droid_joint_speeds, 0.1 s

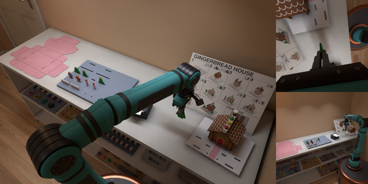R joints 36 -12 112 0 80 -103, 438 -277 156, 0 0 -100, -92 39 0, 5. Camera -227 -277 959, 66 21 -72, 25 -97 -5

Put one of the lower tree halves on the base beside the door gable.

[0.40, 0.18, 0.04, 0.00, -0.22, -0.35, 1.00]
